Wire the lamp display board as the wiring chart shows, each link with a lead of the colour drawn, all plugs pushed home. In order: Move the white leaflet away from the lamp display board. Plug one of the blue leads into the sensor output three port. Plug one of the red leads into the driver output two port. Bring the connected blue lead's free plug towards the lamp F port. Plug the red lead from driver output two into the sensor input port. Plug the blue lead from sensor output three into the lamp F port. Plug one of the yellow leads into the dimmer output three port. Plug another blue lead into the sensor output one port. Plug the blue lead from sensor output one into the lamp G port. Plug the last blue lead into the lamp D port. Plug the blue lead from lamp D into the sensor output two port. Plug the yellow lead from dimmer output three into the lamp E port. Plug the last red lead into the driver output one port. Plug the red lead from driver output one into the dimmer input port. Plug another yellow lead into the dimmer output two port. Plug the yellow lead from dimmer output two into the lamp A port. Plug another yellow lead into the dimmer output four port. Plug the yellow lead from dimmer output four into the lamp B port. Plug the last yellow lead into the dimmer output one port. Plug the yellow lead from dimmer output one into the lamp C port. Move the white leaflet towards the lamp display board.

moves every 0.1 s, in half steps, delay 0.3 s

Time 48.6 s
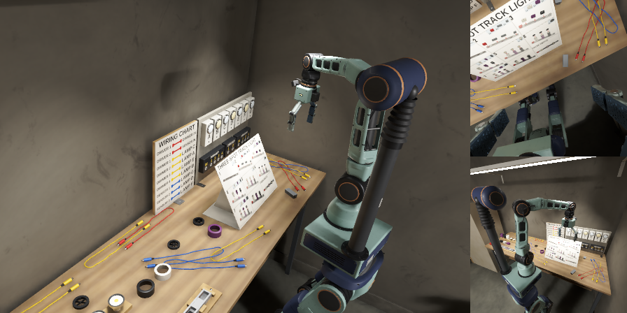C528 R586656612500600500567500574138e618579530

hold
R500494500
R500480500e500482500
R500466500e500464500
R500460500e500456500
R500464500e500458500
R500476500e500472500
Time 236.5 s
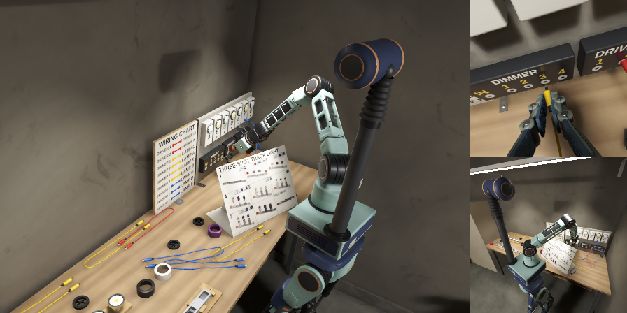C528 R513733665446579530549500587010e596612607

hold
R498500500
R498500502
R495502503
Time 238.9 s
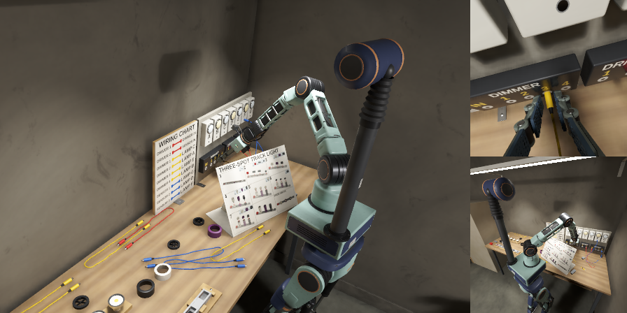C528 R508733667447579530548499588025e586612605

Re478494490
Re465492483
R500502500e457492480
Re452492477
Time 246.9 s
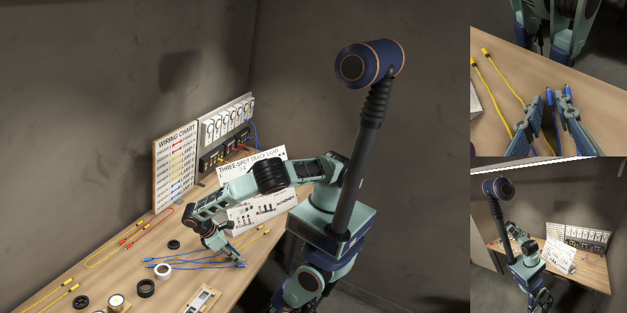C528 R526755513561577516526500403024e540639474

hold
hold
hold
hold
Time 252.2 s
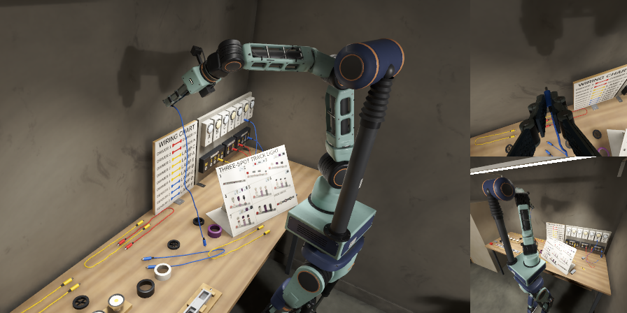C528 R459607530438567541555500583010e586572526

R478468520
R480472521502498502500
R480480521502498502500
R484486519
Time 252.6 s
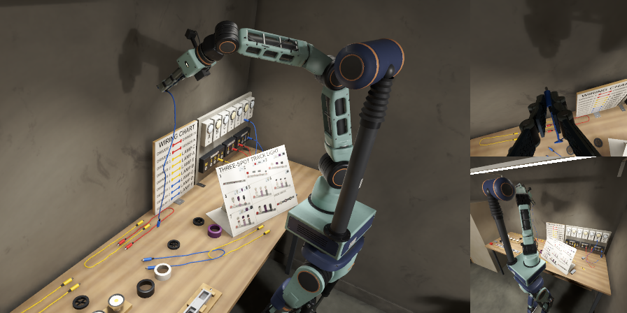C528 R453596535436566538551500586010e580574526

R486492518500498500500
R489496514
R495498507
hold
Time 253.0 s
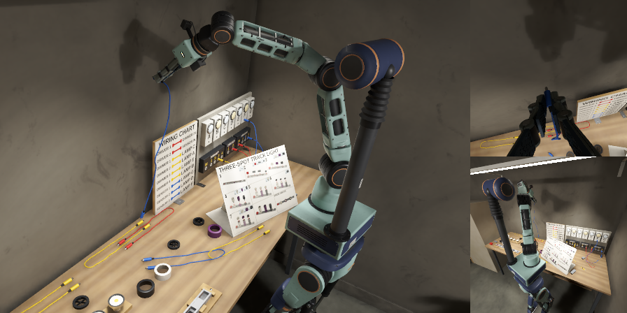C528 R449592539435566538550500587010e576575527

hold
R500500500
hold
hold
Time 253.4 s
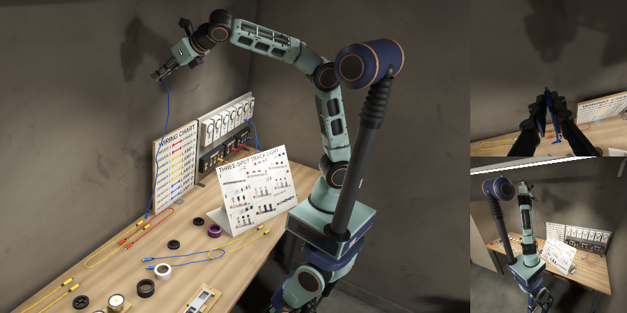C528 R448592540435566537549500587010e576575527

hold
hold
hold
hold
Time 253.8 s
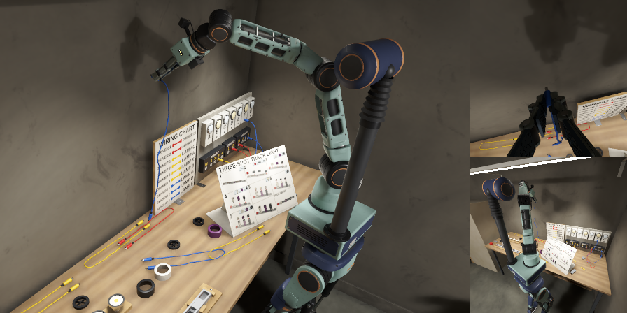C528 R448592540435566537549500587010e576575527

hold
hold
hold
hold
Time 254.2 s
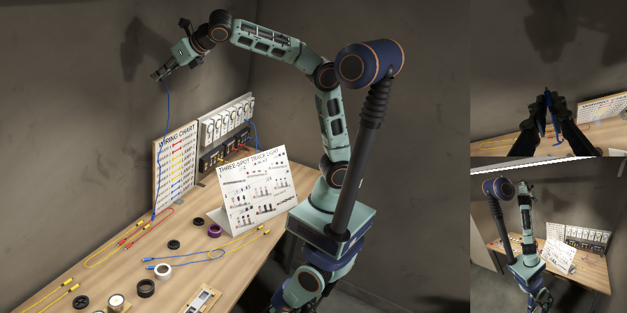C528 R448592540435566537549500587010e576575527

hold
hold
hold
hold
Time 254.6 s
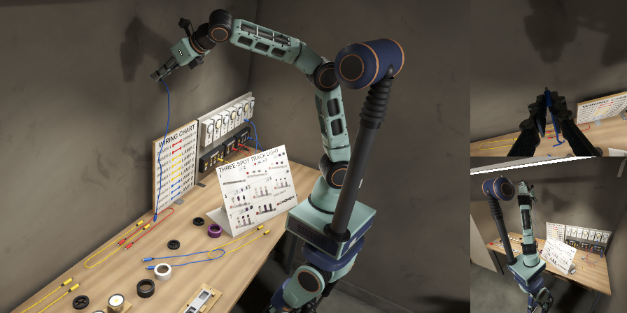C528 R448592540435566537549500587010e576575527

hold
hold
hold
hold
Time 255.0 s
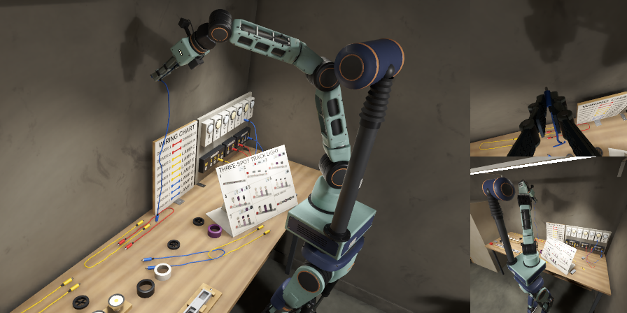C528 R448592540435566537549500587010e576575527

hold
hold
hold
hold
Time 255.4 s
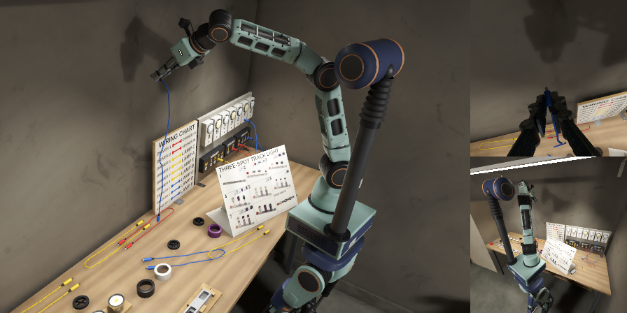C528 R448592540435566537549500587010e576575527

hold
hold
hold
hold
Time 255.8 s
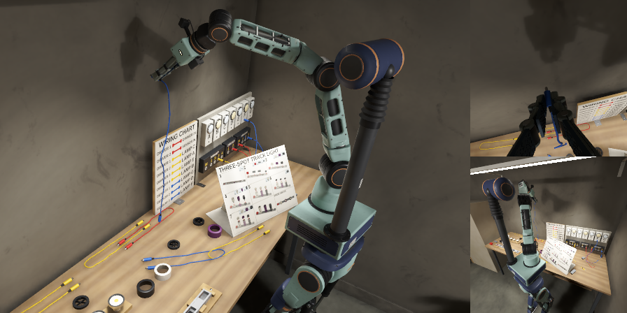C528 R448592540435566537549500587010e576575527

hold
hold
hold
hold
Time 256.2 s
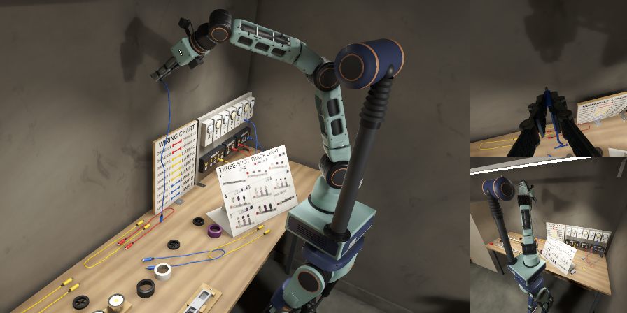C528 R448592540435566537549500587010e576575527

hold
hold
hold
hold
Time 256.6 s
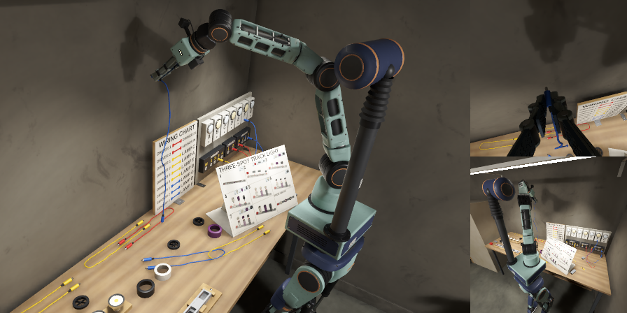C528 R448592540435566537549500587010e576575527

hold
hold
hold
hold
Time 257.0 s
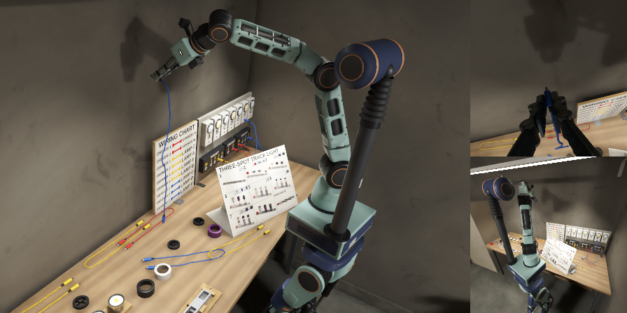C528 R448592540435566537549500587010e576575527

hold
hold
hold
hold
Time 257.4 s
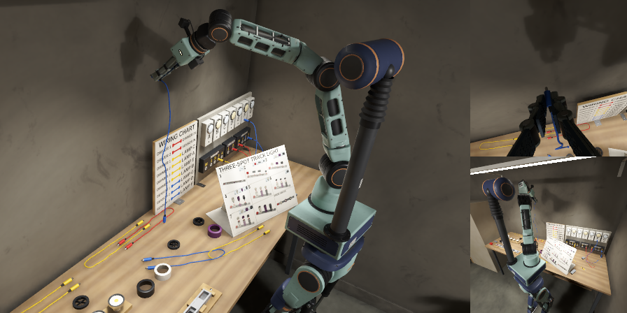C528 R448592540435566537549500587010e576575527

hold
hold
hold
hold
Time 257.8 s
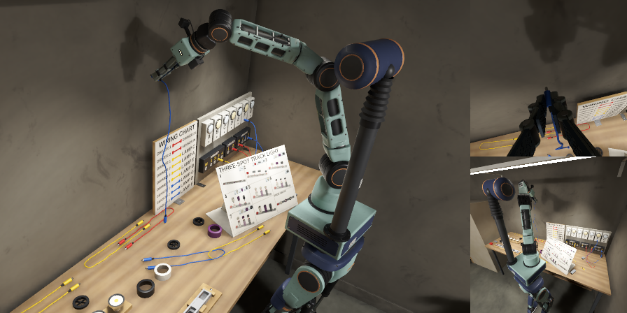C528 R448592540435566537549500587010e576575527

hold
hold
hold
hold
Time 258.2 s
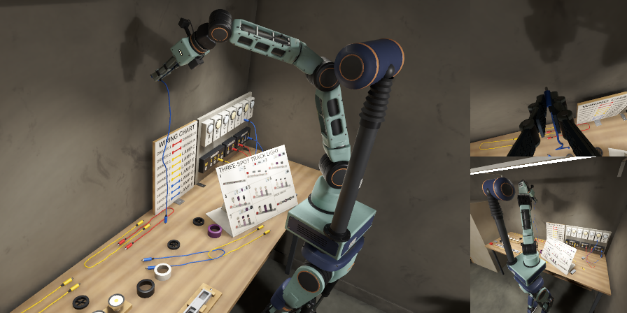C528 R448592540435566537549500587010e576575527

hold
B500499500
B500496500
B500492500
B499487500
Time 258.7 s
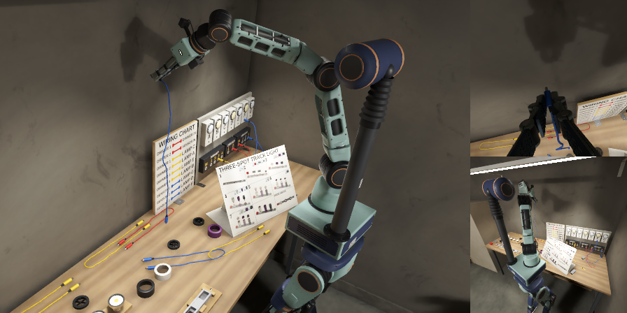C528 R448592540435566537549500587010e576575527

B499483500
B499479500
B499475500
B499472500
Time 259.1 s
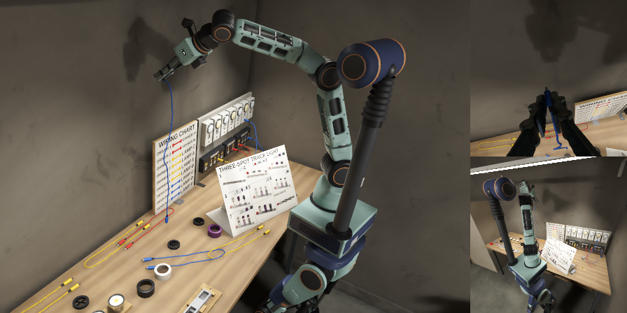C528 R452592544435566537549500587010e579575531

B498469500
B498467500
B498466500
B498464500
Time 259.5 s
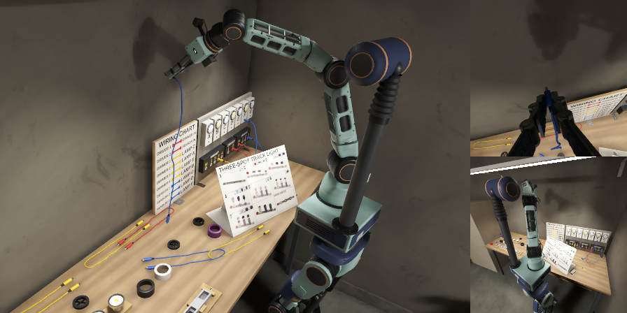C528 R459592551435566537549500587010e585575537

B498462500
B499462500
B499463500
B498464500
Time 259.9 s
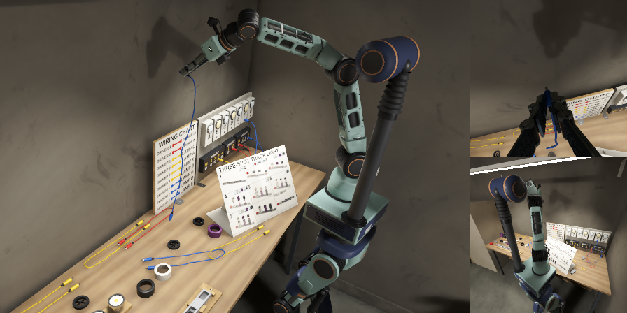C528 R471592564435566537549500587010e599575551

B498465500
B498467500
B498470500
B499472500
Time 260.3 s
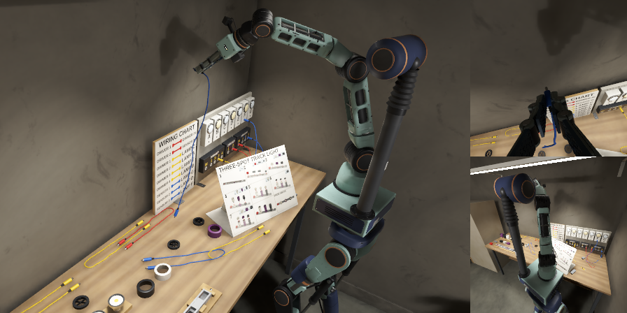C528 R483592575435566537549500587010e610575562

B499476500
B499479500
B499483500
B499488500
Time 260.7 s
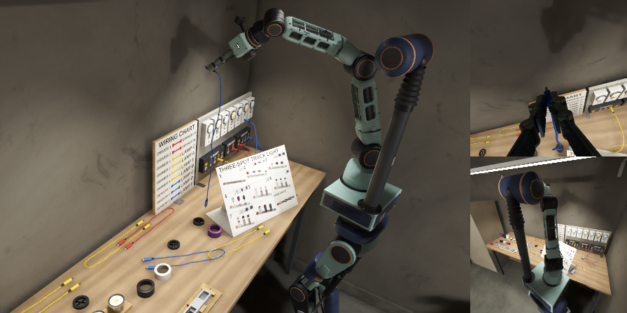C528 R491591584434566537549500587010e619575571

B500492500
hold
hold
hold
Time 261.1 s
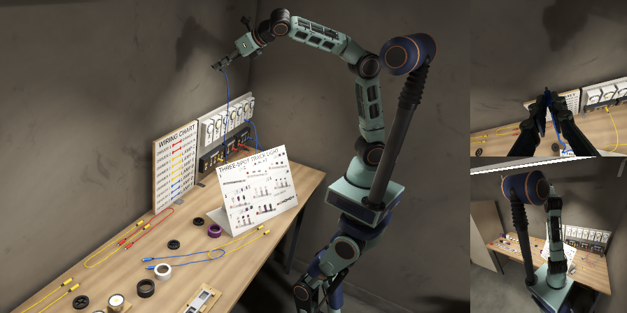C528 R495591588434566537549500587010e622575575

hold
hold
hold
hold
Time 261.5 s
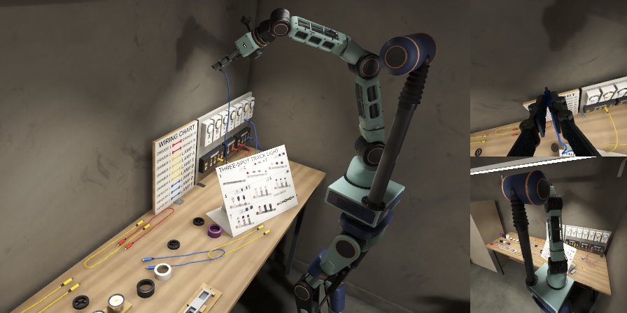C528 R495592588435566537549500587010e623575575

hold
hold
hold
hold
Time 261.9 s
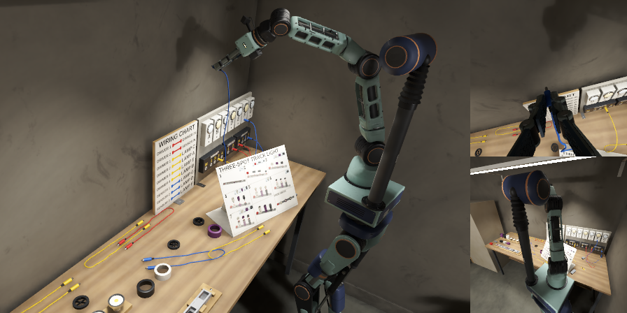C528 R495592588435566537549500587010e623575575

hold
hold
hold
hold
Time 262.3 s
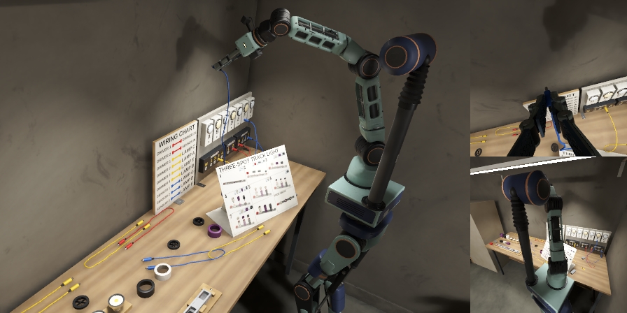C528 R495592588435566537549500587010e623575575

hold
hold
hold
hold
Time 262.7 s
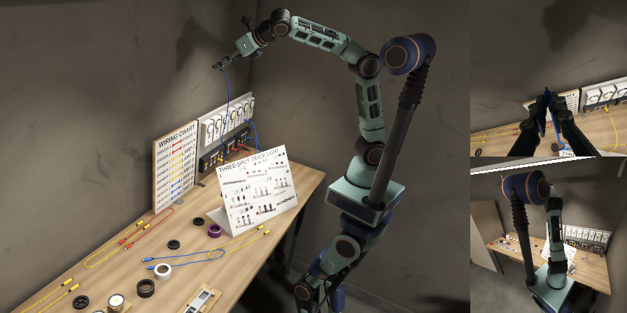C528 R495592588435566537549500587010e623575575

hold
hold
hold
hold
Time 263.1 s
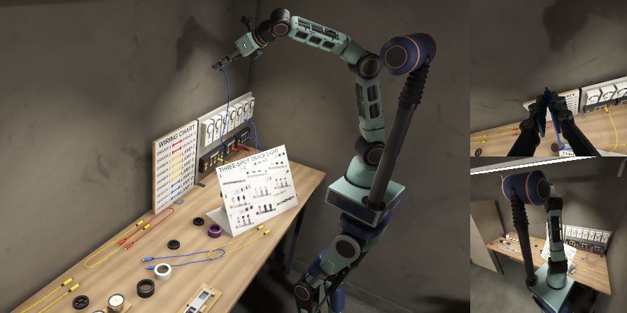C528 R495592588435566537549500587010e623575575

hold
hold
hold
hold
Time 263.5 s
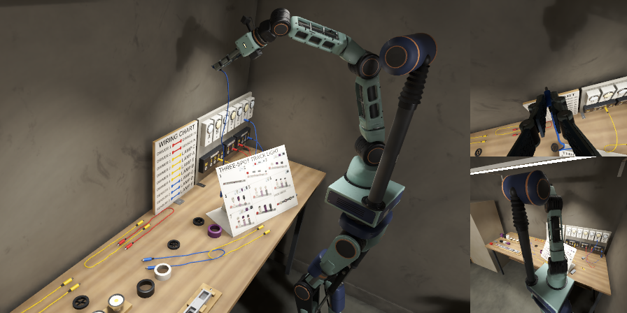C528 R495592588435566537549500587010e623575575

hold
hold
hold
hold
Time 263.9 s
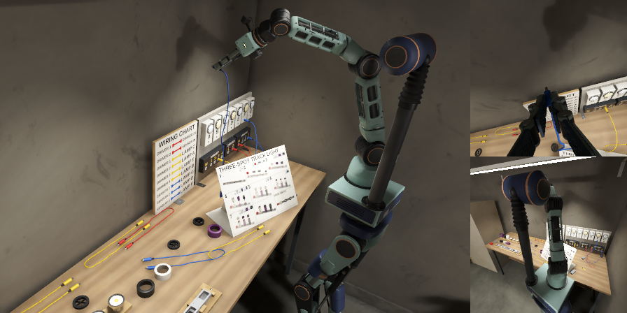C528 R495592588435566537549500587010e623575575

hold
hold
hold
hold
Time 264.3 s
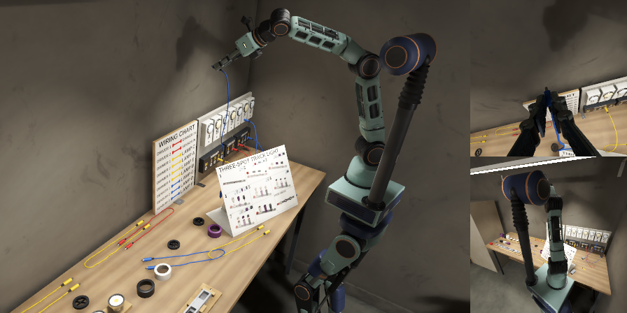C528 R495592588435566537549500587010e623575575

hold
hold
hold
hold
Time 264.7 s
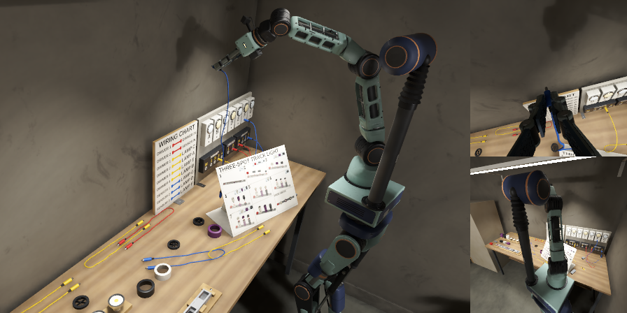C528 R495592588435566537549500587010e623575575

hold
hold
hold
hold
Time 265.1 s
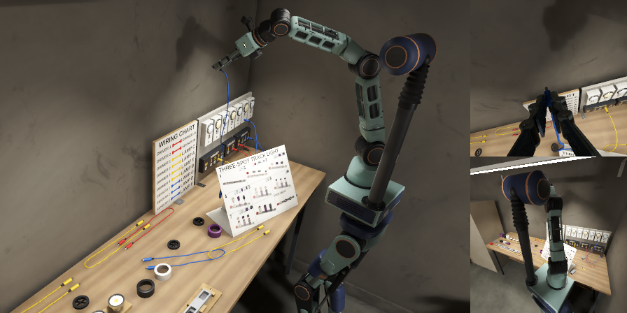C528 R495592588435566537549500587010e623575575

hold
hold
hold
Re497500516
Re496502524
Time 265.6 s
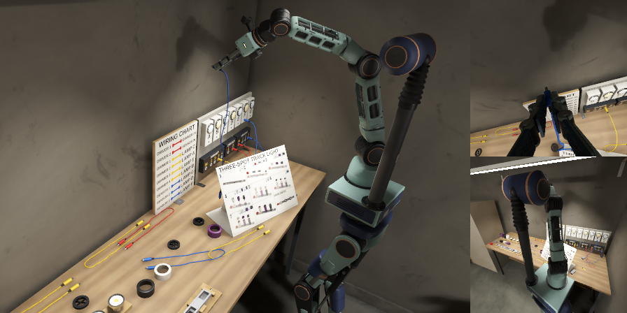C528 R495592588435566537549500587010e623575575

Re494502523
Re494502521
Re494502521
Re494504521
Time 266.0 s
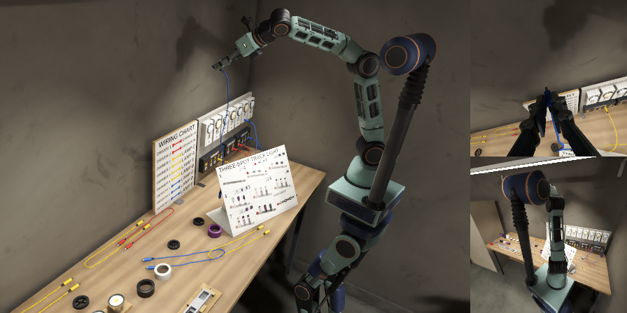C528 R495592588435566537549500587010e622575579

Re492504523
Re491506525
Re489506524
Re489508524
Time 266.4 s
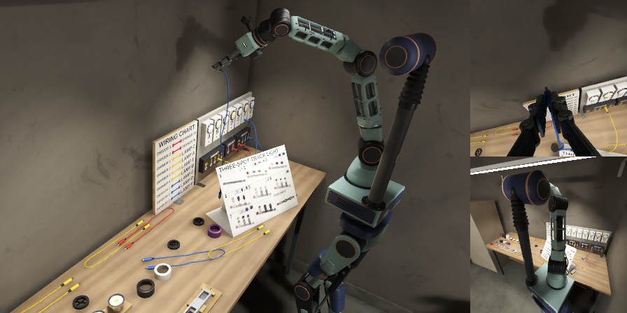C528 R495592588435566537549500587010e621576584

Re487508526
Re487510528
Re484512530
R502500502e487510526
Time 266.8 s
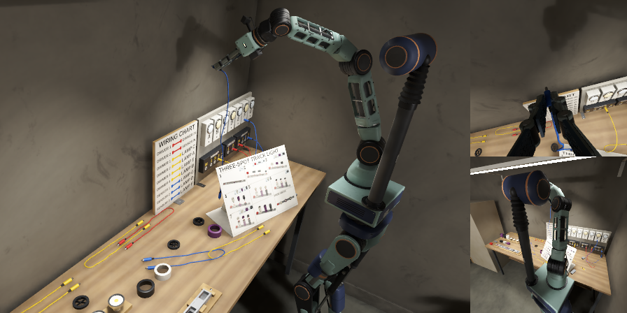C528 R495592588435566537549500587010e619577588

R505498507e501504516
R512500514e515496509
R517500519e525492509
R521502526
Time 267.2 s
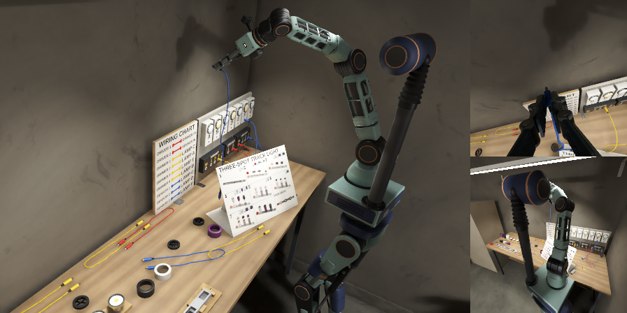C528 R496592589435566537549500587010e616579594

R524506535
R527508540498500498500
R532512545
R535518553498500498500
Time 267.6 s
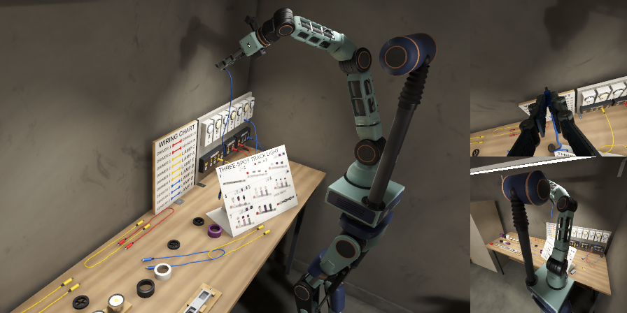C528 R500592595434566537549500587010e623577596

R538522558e556486505
R541524563498500498500e555490510
R542526567499502496500e553490500
R542528569497502495500e551490491
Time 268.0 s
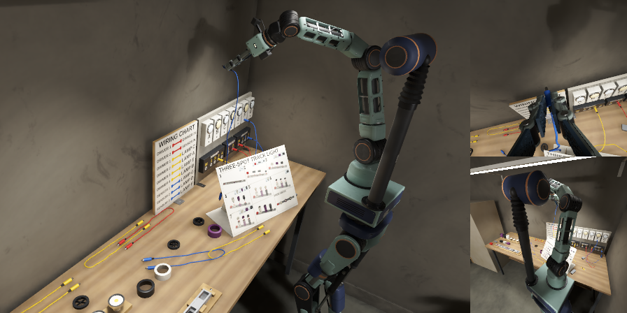C528 R506595604435567537549500587010e632574597

R545534574e549496507
R548536580499500496500e548504536
R551540585497500495500e547512554
R551546587497502495500e546516558
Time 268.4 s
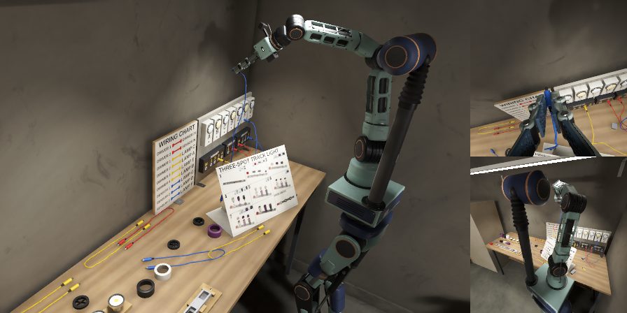C528 R515601618437568536549500587010e644572597

R552552589497502495500
R548554589497500493500
R548560591497500493500
R548560589497502493500
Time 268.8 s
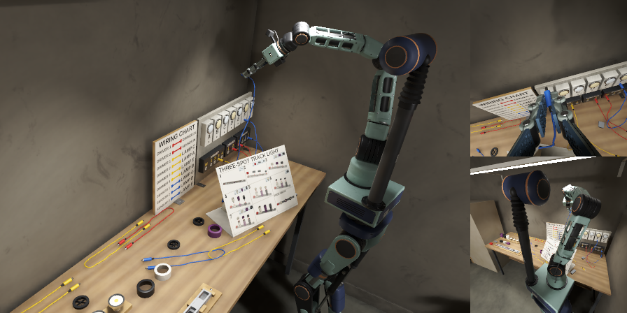C528 R526611636438571535550500587010e655574607

R549558587
R548560589499500496500
R546560588497500495500e531534549
R548562591497500493500e529536550
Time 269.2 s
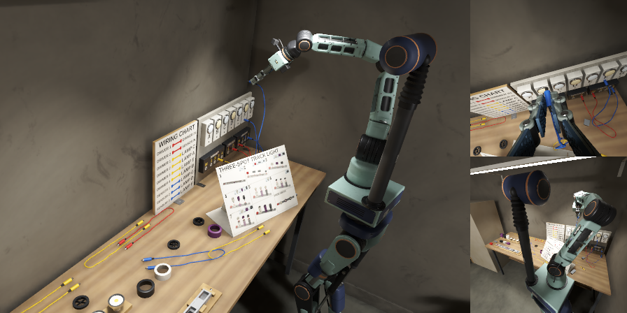C528 R537624656441574534550500587010e663579617

R548564589497500493500e528536546
R549566587e526538544
R545574582499502496500
R543582575
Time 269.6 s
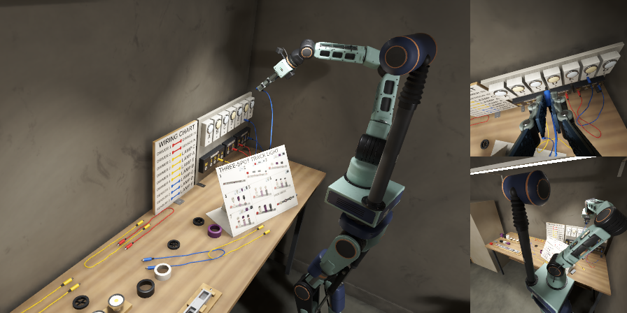C528 R547637675444576532549500587010e670586628

R538588568
R537592564e523544537
R537596562
R535596560
